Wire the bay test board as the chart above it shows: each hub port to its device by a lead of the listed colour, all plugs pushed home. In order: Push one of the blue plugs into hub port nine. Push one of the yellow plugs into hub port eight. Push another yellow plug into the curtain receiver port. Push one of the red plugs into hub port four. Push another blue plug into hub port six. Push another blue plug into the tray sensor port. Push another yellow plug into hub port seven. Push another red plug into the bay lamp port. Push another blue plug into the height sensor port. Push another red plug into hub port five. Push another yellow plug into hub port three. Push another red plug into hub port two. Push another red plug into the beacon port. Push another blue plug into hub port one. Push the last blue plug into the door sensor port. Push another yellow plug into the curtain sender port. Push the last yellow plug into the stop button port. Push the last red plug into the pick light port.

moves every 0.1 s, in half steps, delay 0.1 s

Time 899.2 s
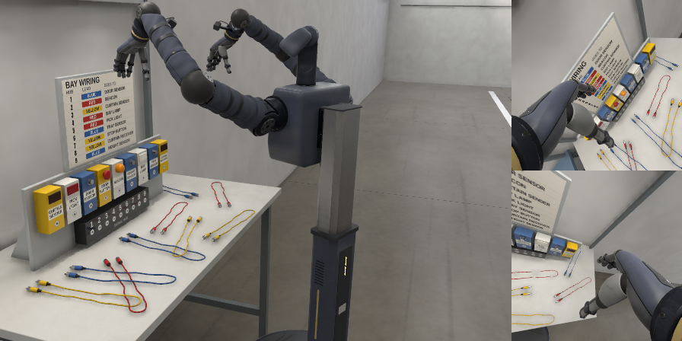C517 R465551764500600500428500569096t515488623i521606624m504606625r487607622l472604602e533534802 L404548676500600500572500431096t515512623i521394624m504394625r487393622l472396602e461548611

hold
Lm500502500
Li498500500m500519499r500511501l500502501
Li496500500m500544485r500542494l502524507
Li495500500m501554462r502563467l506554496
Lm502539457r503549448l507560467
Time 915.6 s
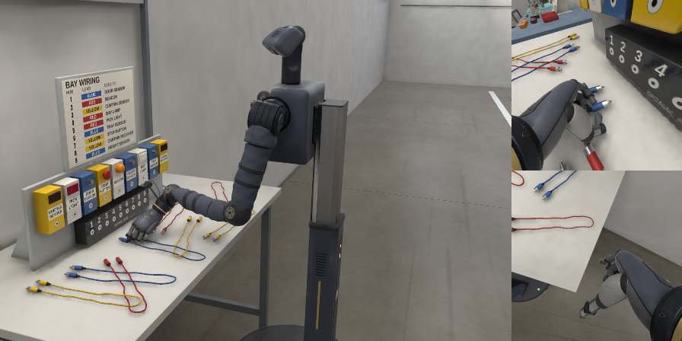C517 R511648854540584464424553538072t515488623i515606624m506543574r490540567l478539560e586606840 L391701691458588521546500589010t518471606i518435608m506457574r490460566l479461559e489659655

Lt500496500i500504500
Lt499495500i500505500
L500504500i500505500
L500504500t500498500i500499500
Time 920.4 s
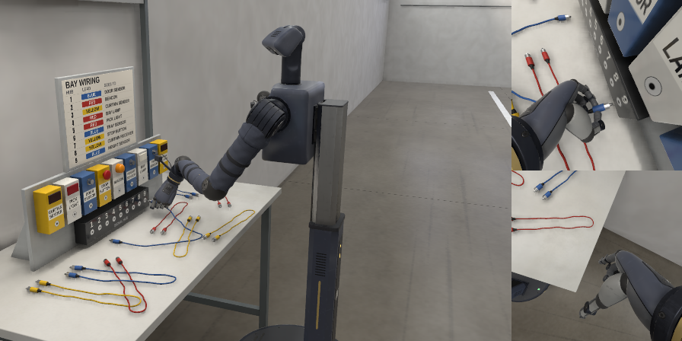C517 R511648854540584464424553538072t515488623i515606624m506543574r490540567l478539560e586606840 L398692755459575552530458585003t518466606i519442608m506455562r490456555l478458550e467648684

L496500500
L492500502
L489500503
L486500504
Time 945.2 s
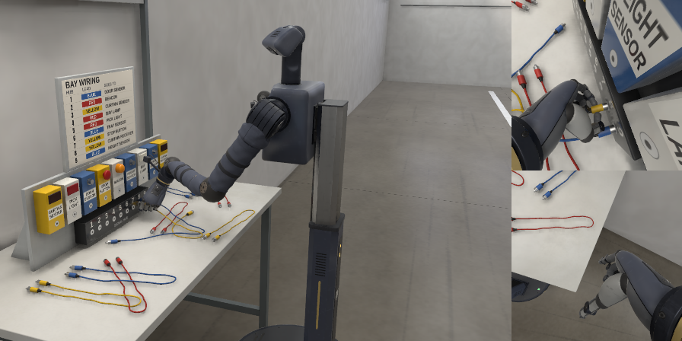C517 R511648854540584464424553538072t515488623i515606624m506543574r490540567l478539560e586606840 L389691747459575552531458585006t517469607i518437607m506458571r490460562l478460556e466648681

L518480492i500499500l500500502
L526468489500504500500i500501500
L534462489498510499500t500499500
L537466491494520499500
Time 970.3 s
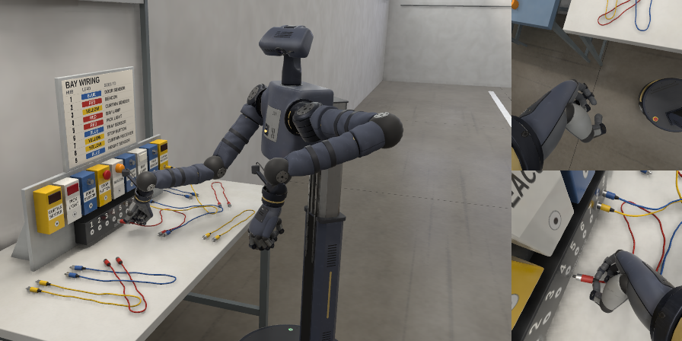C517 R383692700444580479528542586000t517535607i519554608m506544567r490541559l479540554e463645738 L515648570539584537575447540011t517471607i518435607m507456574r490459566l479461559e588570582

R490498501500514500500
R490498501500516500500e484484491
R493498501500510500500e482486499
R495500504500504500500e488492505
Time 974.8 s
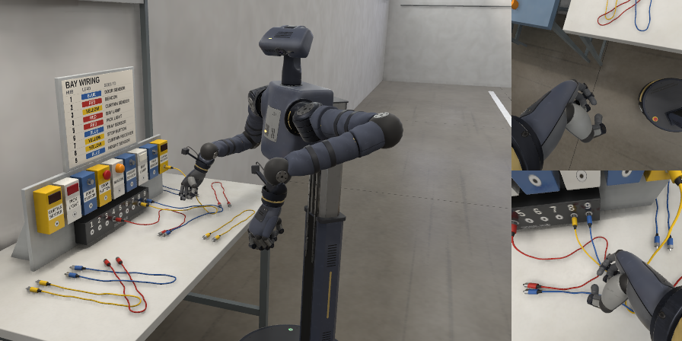C517 R436681745500580440430543557011t518529607i517565608m506543574r490540566l479539560e498623829 L515648570539584537575447540011t517471607i518435607m507456574r490459566l479461559e588571582

R516474559503452506500e489358562
R507468549502458505500e511400538
R504466548502462505500e534440521
R503464554502460508500e560468515
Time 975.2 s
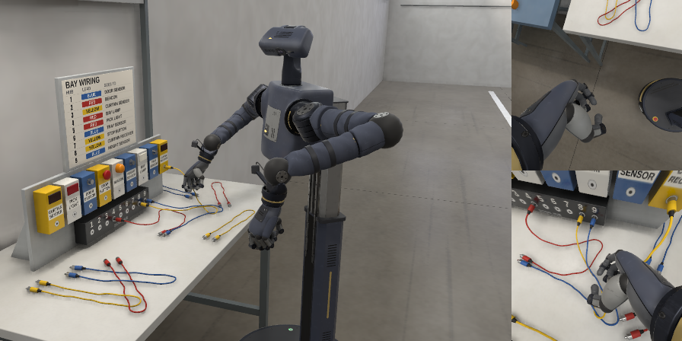C517 R440675757517582445413539531011t518529607i517565608m506543574r490540566l479539560e500600839 L515648570539584537575447540011t517471607i518435607m507456574r490459566l479461559e588571582

R501458562503456511500e573484508
R499456565502452513500e570496502
R497466569500450513500e559508496
R493478571500448513500e546526491
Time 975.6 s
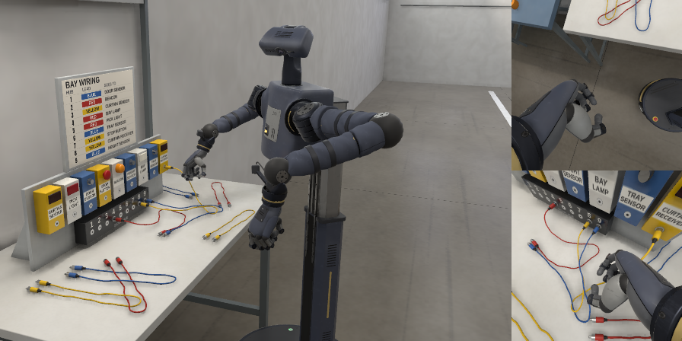C517 R440666771527584453405531500011t518529607i517565608m506543574r490540566l479539560e515598840 L515648570539584537575448540011t517471607i518435607m507456574r490459566l479461559e588571582

R485500578499448515500e530554482
R477524583495446518500e508572477
R473544588492442519500e482584470
R469556590490442518500e454568475
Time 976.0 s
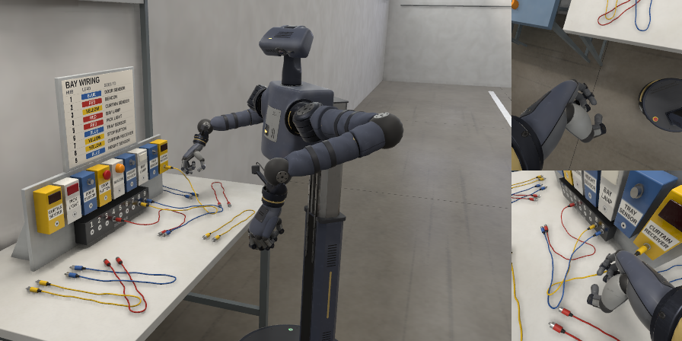C517 R437668789533587463409519463011t518529607i517565608m506543574r490540566l479539560e517613835 L515648570539584537575447540011t517471607i518435607m507456574r490459566l479461559e588571582

R468564587489444517500
R467566589490446515500
R470562577491456513500
R472558560493468510500
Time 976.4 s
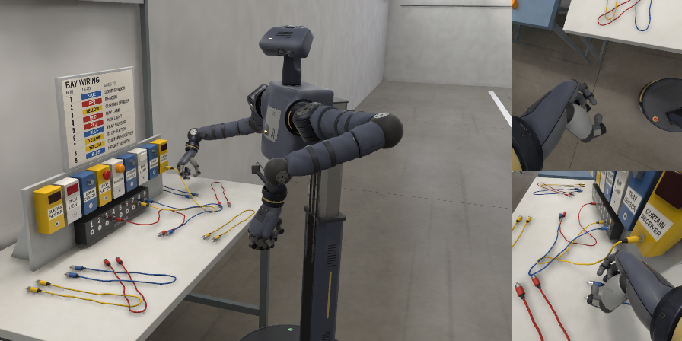C517 R431680806537588469428506431011t518529607i517565608m506543574r490540566l479539560e504619832 L515648570539584537575448540011t517471607i518435607m507456574r490459566l479461559e588571582

R480546537497480505500
R486530517
R494516506
hold
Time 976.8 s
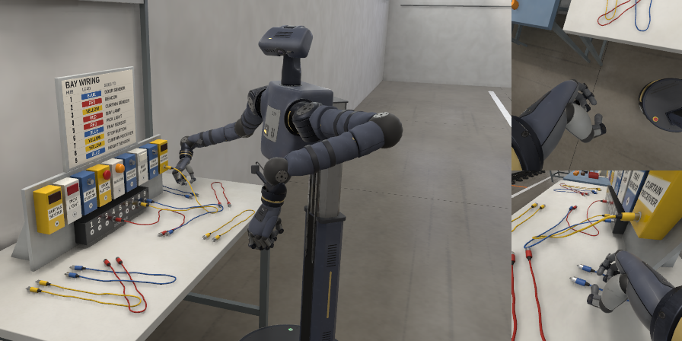C517 R426690814538588471440500420011t518529607i517565608m506543574r490540566l479539560e490623827 L515648570539584537575447540011t517471607i518435607m507456574r490459566l479461559e588571582

hold
hold
R507508495
R516516488
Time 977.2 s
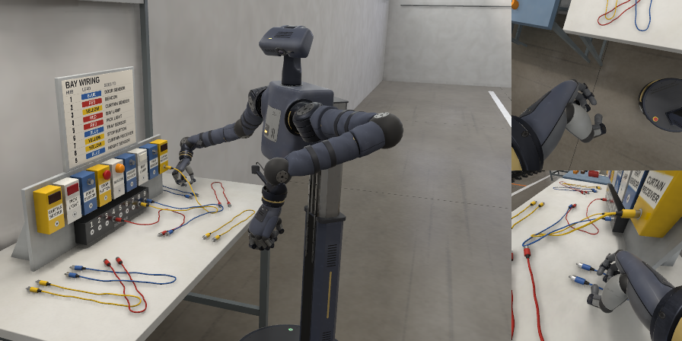C517 R426691815538588472440500420011t518529607i517565608m506543574r490540566l479539560e490623827 L515648570539584537575448540011t517471607i518435607m507456574r490459566l479461559e588571582

R528528481
R532534479
R526534482
R515532490
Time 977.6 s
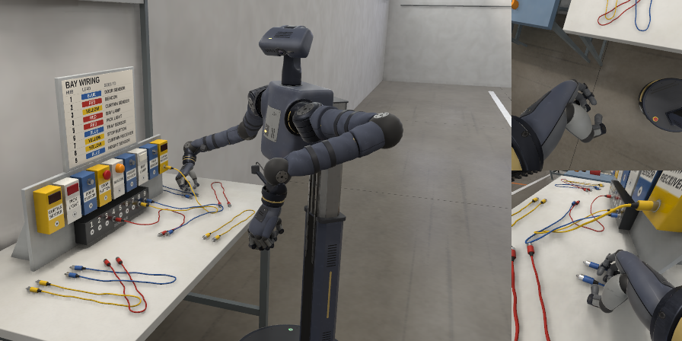C517 R432697811538588472440500420011t518529607i517565608m506543574r490540566l479539560e496627826 L515648570539584537575447540011t517471607i518435607m507456574r490459566l479461559e588571582

R506524497
R501516498
hold
hold
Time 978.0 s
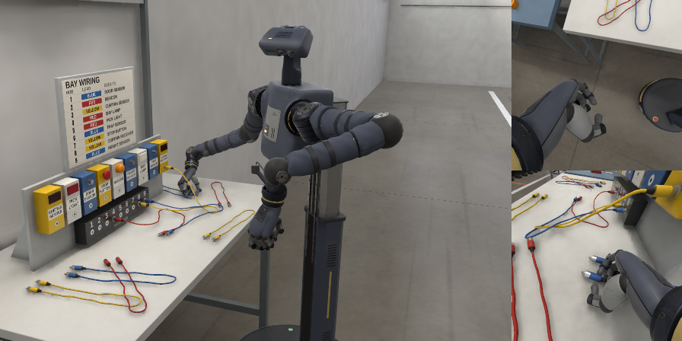C517 R433701810538588472440500420011t518529607i517565608m506543574r490540566l479539560e496628825 L515648570539584537575447540011t517471607i518435607m507456574r490459566l479461559e588571582

Rt499500500
Rt499505500i500495500
hold
hold
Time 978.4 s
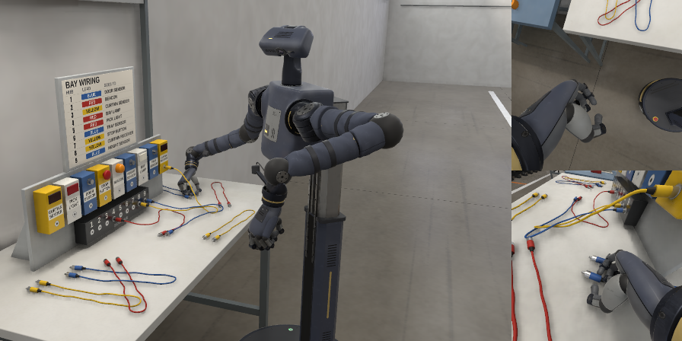C517 R433701810537588472440500420007t518531606i518563608m506543574r490540566l479539560e495628825 L515648570539584537575447540011t517471607i518435607m507456574r490459566l479461559e588571582

Ri500501500
hold
Rt499498500i500499500
Rt500500499i501496499m500500499r500501499l500500499
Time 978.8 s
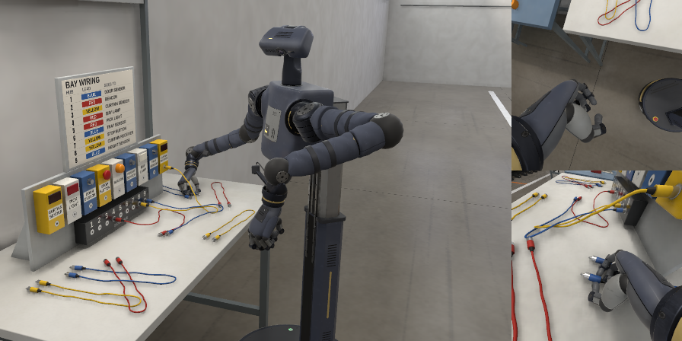C517 R433701810537588472440500420004t518533606i518562607m506543574r490540566l479539560e495628825 L515648570539584537575448540011t517471607i518435607m507456574r490459566l479461559e588571582

Rt500506497i501491497m500500497r500500497l500500497e496488507
Rt501513493i503486492m500500497e491472516
Rt502518490i504483490m500500497r500500497l501500497e487464520
Rt502516492i502486492m500500497r500500497e484462521
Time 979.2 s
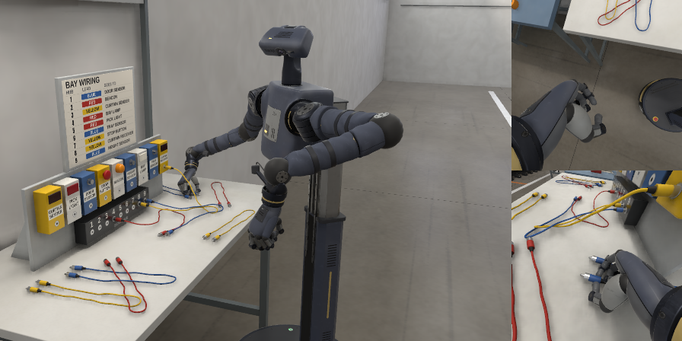C517 R433701810538588472440500420002t518534605i520558606m507543571r490540563l479539557e495625827 L515648570539584537575447540011t517471607i518435607m507456574r490459566l479461559e588570582

R500502500t501514494i500487494m500500497r500500497l501501498e481462517
Rt501509496i502491496m500500497r500500497l500500498e481464515
Rm500500497r500500497l500500498e480468512
Rt501511494i501488493m500500497l500500498e479470509
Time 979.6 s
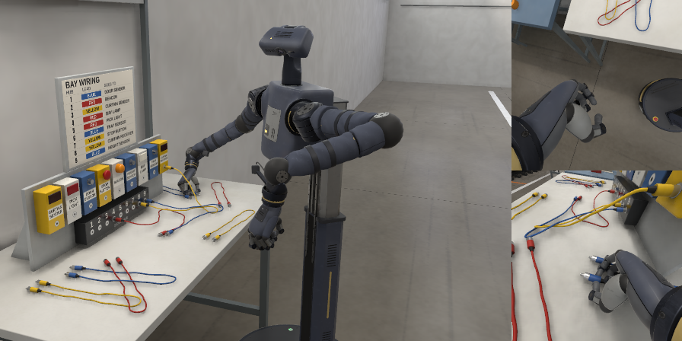C517 R433701810538588472440500420001t518535605i520558607m507543567r491540559l479540554e489615831 L515648570539584537575447540011t517471607i518435607m507456574r490459566l479461559e588571582

Rt501514493i502486492m500500497r499501498l500501498e478470506
Rt501516492i503485492m500501498e477472504
Rt502517490i504484490l500501499e478476502
Rt502518490i504483490m500501499r500501499l500501499e478478502
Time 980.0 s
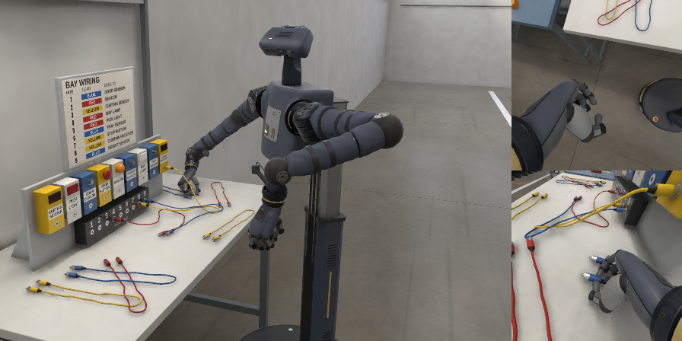C517 R433701810537588472440500420001t518535605i519558607m507544564r490541557l479541552e485609832 L515648570539584537575447540011t517471607i518435607m507456574r490459566l479461559e588570582

Rm500501499e481480501
Rr500502499l500501499e482482499
Re483484498
Re483486498
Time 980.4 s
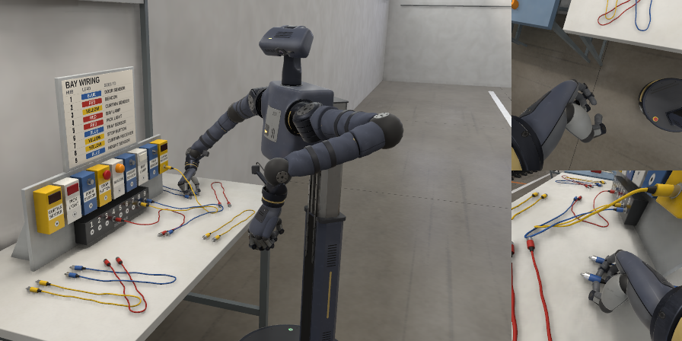C517 R433701810537588472440500420002t518535605i519558606m507545563r490542556l478542551e480605832 L515648570539584537575448540011t517471607i518435607m507456574r490459566l479461559e588570582

Re483486498
hold
R502502501
R502500501
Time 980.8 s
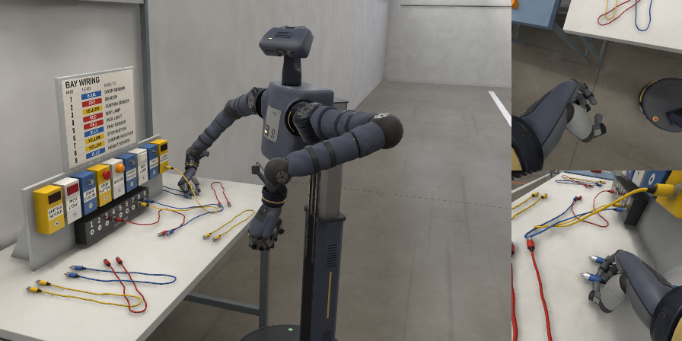C517 R433701810537588472439500420002t518535605i519558606m507545563r490543556l478542551e478603832 L515648570539584537575447540011t517471607i518435607m507456574r490459566l479461559e588571582

R500492500
R499480497t501517490i503484490
R501462494500502500500t501512493i503488493m500500499r500501499
R507450490500504500500t500508496i501492496l500500499
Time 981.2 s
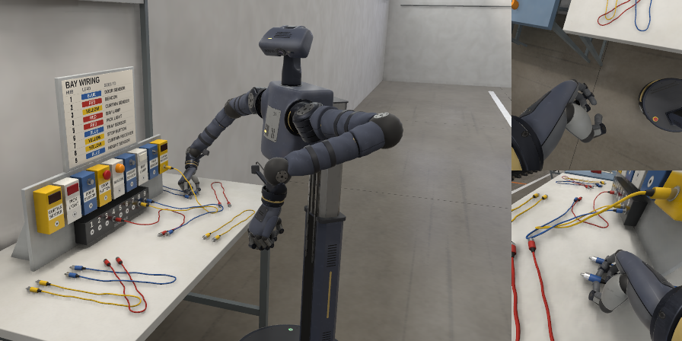C517 R433699810537588472439500420002t518535605i519558607m507545562r490543556l478542551e479598834 L515648571539584537575447540011t517471607i518435607m507456574r490459566l479461559e588571582

R510462490498506499500t500507496
R509480487499508497500t501507497
R509490487499508497500m500500501l500500501
R508492489500506500500
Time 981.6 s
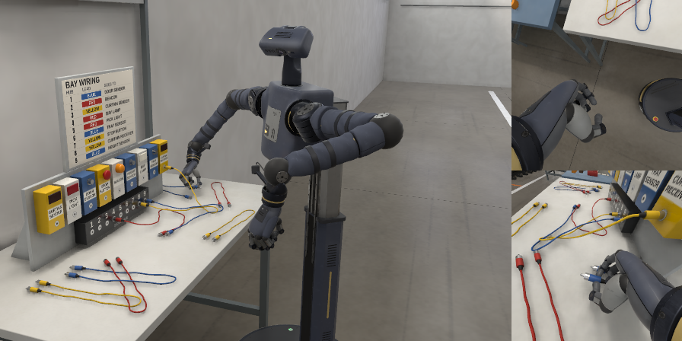C517 R435692807537588470436501424002t518534606i518558607m507545562r490543555l478542550e481591836 L515648570539584537575447540011t517471607i518435607m507456574r490459566l479461559e588571582

R510492490501506498500
R509490487499506497500
R509490484498506499500e525498509
R510492485500508500500e533502511
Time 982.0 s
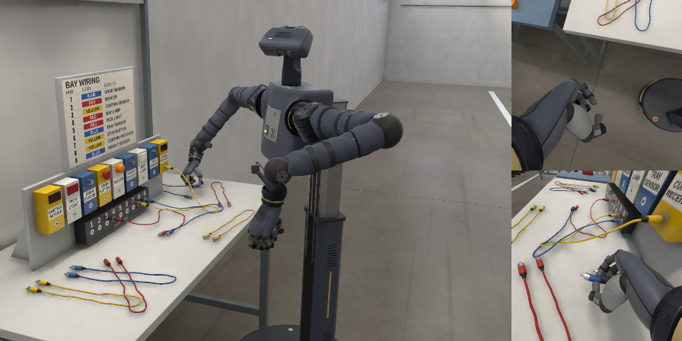C517 R437690805537588469433502426003t518534606i518558607m507545563r490543555l477542551e483588837 L515648570539584537575447540011t517471607i518435607m507456574r490459566l479461559e588571582

R518490480501512498500e554512514
R530488462500522496500e596534516
R539486446501530494500e620548510
R548484433499536493500e628550499
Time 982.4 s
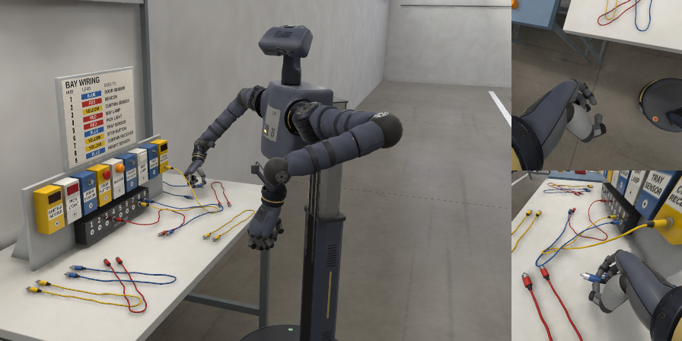C517 R442688797534587464423504436003t518534606i518558607m507545563r490543555l477542551e503595840 L514648570539584537575447540011t517471607i518435607m507456574r490459566l479461559e588571582

R556484421499542493500t500510495i502490494r500500501l501500500e633550486
R557486420499546490500t501512494i503488493e628548474
R549490427498548492500t501514493i503486492e612544465
R539496437498548492500t502516491i501485491e594538462
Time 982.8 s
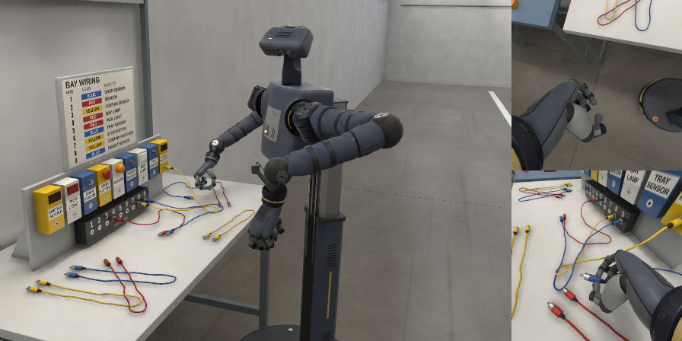C517 R453684781527585454408509463002t517534606i523558607m507545563r490543556l478542551e530604836 L515648570539584537575447540011t517471607i518435607m507456574r490459566l479461559e588571582

R530502448498548492500t503518489i499484490e582538458
R523504458498548492500i503483489e579546447
R518508462496548491500t504519489e583562427
R516508463495548493500
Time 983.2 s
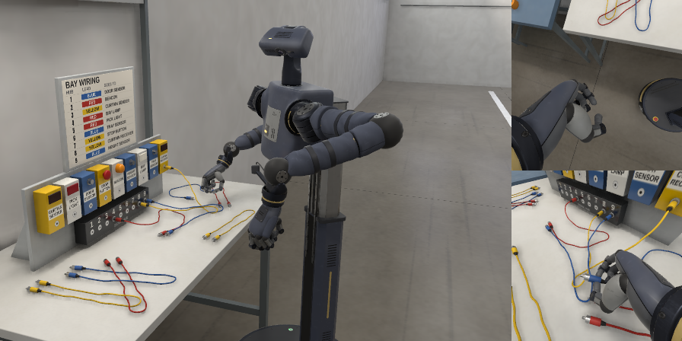C517 R459685771515583446401513493002t516535606i519558607m507545563r490543556l478542551e544611828 L515648570539584537575447540011t517471607i518435607m507456574r490459566l479461559e588571582

R515508465497548494500t503516491i503485491
R507508465497548494500t503514492i503487492r499500499
R494506465497548494500t503510495i502490495m500501499l500500499
R478504465495548493500t502508496i501493497e523570367
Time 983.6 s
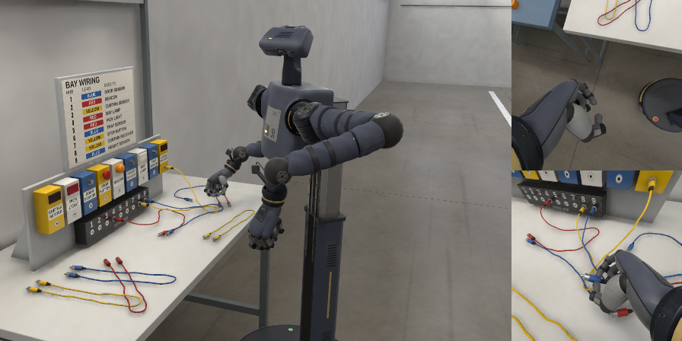C517 R461686762495580440408519533002t517534606i518558607m507545563r490543556l478542551e564631796 L515648570539584537575448540011t517471607i518435607m507456574r490459566l479461559e588571582

R464500466496548491500t502509495i502492496e497564389
R454500468497548494500t501508496i501492496m500499500e477560405
R448500470497548494500t501510495i502490495m500499501l501500501e465556413
R447498469497548494500t501508496i501492496e455554419
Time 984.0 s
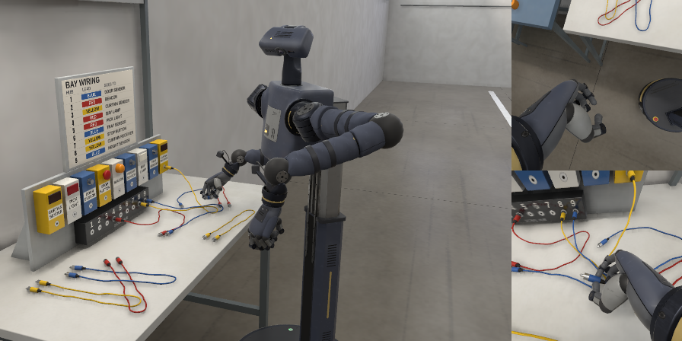C517 R452686754478579442427525563003t518534606i518558607m507545562r489543555l478542550e560644774 L515648570539584537575448540011t517471607i518435607m507456574r490459566l479461559e588571582

R453496470496544495500t501510495i502490495e455544428
R471498482496526498500t502512493i502488493e473524453
Rt502511494i502490494e492508482
Rt501508496i501492496
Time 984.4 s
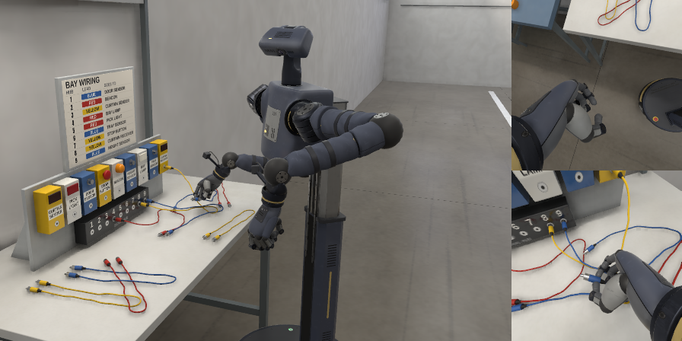C517 R443686749466578447445529578002t518534606i518558607m507545563r489543555l478542551e554650764 L515648570539584537575447540011t517471607i518435607m507456574r490459566l479461559e588571582

R501500503500500500500
hold
hold
R494500494500504500500e492504502
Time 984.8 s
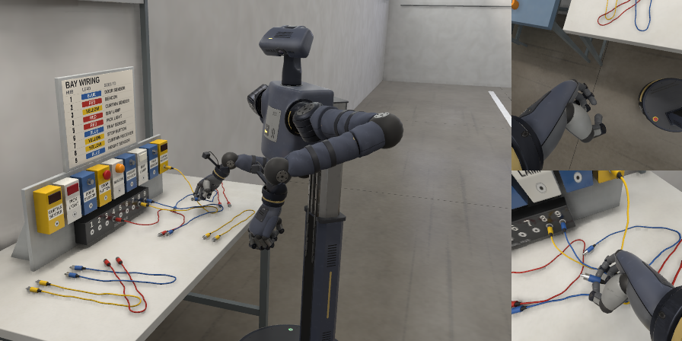C517 R443686750466578447445529578002t518534606i518558607m507545563r489543555l478542551e554650763 L515648570539584537575448540011t517471607i518435607m507456574r490459566l479461559e588571582

R483498489501510498500e478512502
R463498475499520497500e452526492
R441498461496530495500e424540481
R422498451496538495500e397546471
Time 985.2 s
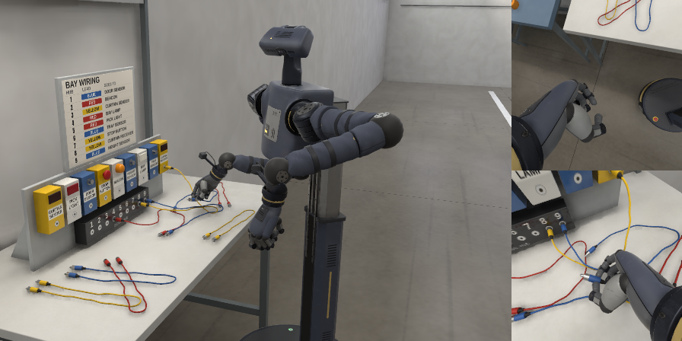C517 R438686746461578451455531584002t518534606i518558607m507545563r489543555l478542551e544655761 L515648570539584537575448540011t517471607i518435607m507456574r490459566l479461559e588570582

R413496446495544497500e380542462
R411494442493548496500t502509495i502491495e372532460
R413492443493548496500t501508496i501492496e364520460
R414492444492548498500t501509495i502491495e366506461
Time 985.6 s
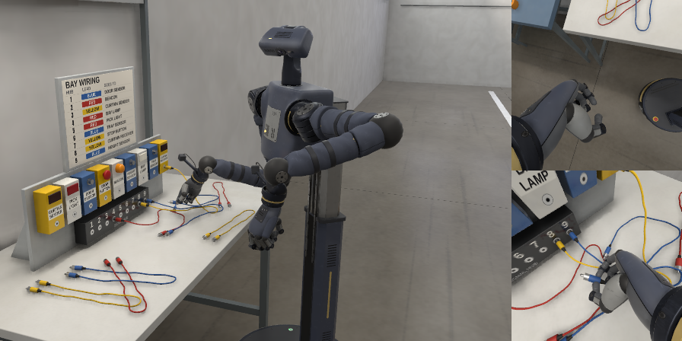C517 R418685734448577462486536592002t518534606i518558607m507545563r489543555l478542551e517662753 L515648570539584537575447540011t517471607i518435607m507456574r490459566l479461559e588571582

R418494446492548498500t501508496i502492496e370494463
R421500452494546499500t501510495i502490495e378484465
R426506460496542500500t502512493i502488493e391476470
R436514472496530500500t502514492i502487492e412476482
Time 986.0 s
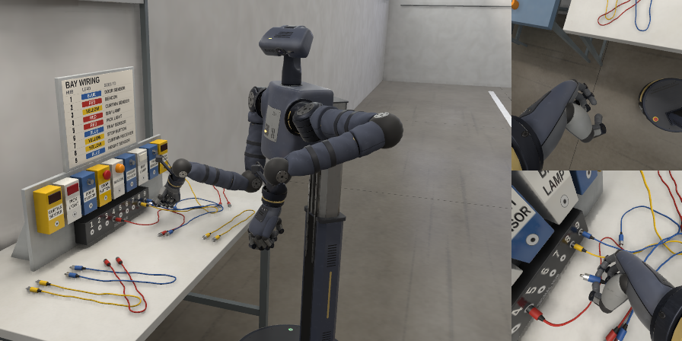C517 R402684724439576477515540590002t518534606i519558607m507545563r489543555l478542551e496661747 L515648570539584537575448540011t517471607i518435607m507456574r490459566l479461559e588571582

R448520487496518500500t502516491i502485491e435480499
R459526500497510501500t502518489i503483489e452486513
R467526510t502519488e466488516
R477522508498500499500t503521488i503481488e481494510
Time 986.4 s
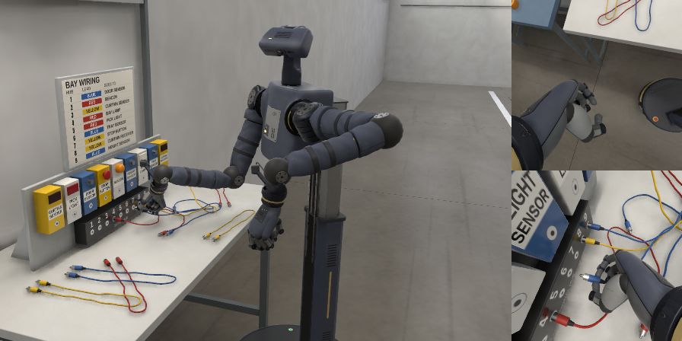C517 R389689721436575486531542586002t518534606i519558607m507545563r489543555l478542551e479656746 L515648570539584537575448540011t517471607i518435607m507456574r490459566l479461559e588571582

R485514506t503520488
R492506502t502516491i503485491
R497502501t501511494i502489494m500501499l500500499
Rt501509495i502490495
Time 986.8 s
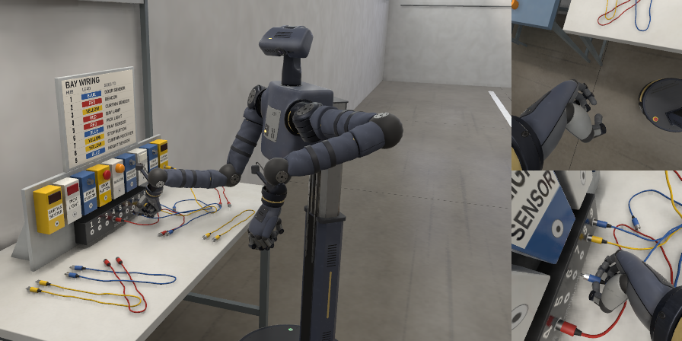C517 R386692722436576486531542585002t518534606i519558608m507545563r489543555l478542551e477655746 L515648570539584537575447540011t517471607i518435607m507456574r490459566l479461559e588571582

hold
Rm500499500
hold
hold
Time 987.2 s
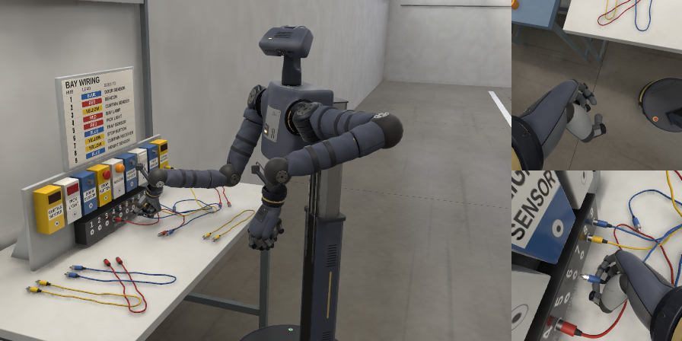C517 R386692723436576486530542585002t518534606i519558608m507545562r489543555l478542550e477655746 L515648570539584537575447540011t517471607i518435607m507456574r490459566l479461559e588571582

hold
hold
R497498501
R496498500500502500500
R493498501500504500500
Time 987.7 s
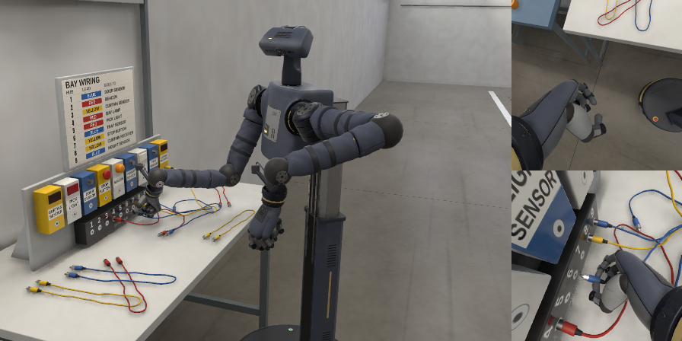C517 R386692723436576486531542585002t518534606i519558608m507545562r489543555l478542550e477655746 L515648570539584537575447540011t517471607i518435607m507456574r490459566l479461559e588571582

R491498500500504500500
R488498500
R489498503
R491498504
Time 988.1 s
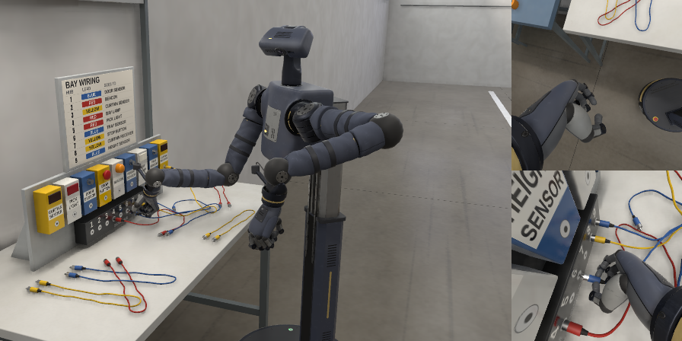C517 R383691723436576487532542585002t518534606i519558608m507545562r489543555l478542550e475654745 L515648570539584537575447540011t517471607i518435607m507456574r490459566l479461559e588571582

R493500505
Rt502511495i501489494m500500501r500500501l501500501
Rt503513494i502487493
Rt503515492i503486491
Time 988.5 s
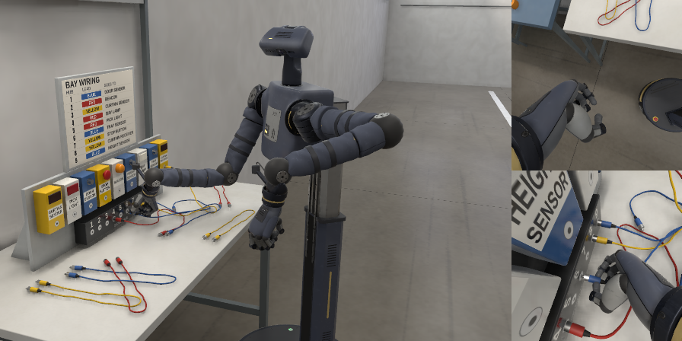C517 R383691723436576487532542585002t517534606i518558608m507545563r490543556l478542551e474654745 L515648570539584537575448540011t517471607i518435607m507456574r490459566l479461559e588571582

Rt503517490i503484490
Rt504519489i504483489
Rt504520488i504481487
hold
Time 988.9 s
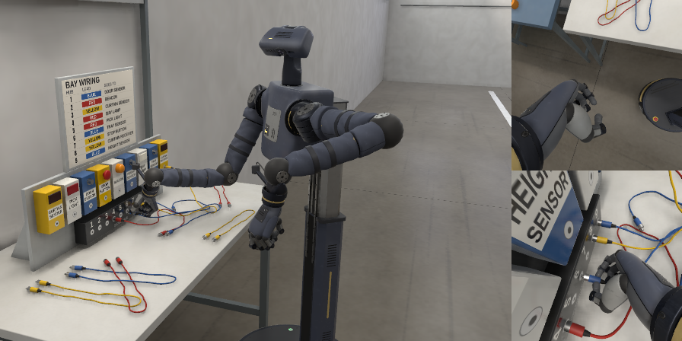C517 R383691723436576487532542585002t517534606i518558608m506545563r490543556l478542551e474654745 L515648570539584537575448540011t517471607i518435607m507456574r490459566l479461559e588571582

hold
R494498503
R491494504
R487492507
R485492508
